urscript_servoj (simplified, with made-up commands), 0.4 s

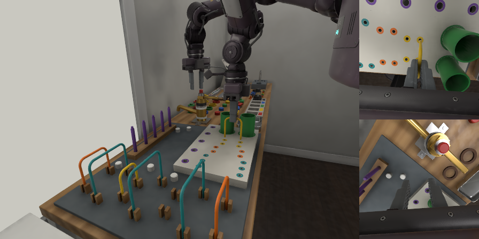R joints 119 36 -129 85 -71 24 -1, 555 -265 190, 0 0 -100, -70 -71 0, 32. L joints 110 -9 -114 98 -61 15 17, 360 -101 117, 0 0 -100, 1 -100 0, 5. Torso joints 735. Base. Camera 249 496 327, 44 -83 -33, -89 -45 -5
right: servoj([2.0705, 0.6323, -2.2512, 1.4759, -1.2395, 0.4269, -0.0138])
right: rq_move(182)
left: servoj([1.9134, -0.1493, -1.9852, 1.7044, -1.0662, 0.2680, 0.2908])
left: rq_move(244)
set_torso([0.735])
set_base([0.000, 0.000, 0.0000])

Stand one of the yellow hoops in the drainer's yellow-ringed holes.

left: servoj([1.8947, -0.1657, -2.0021, 1.6891, -1.0626, 0.2578, 0.2890])
left: rq_move(255)
set_base([0.000, 0.000, 0.0001])
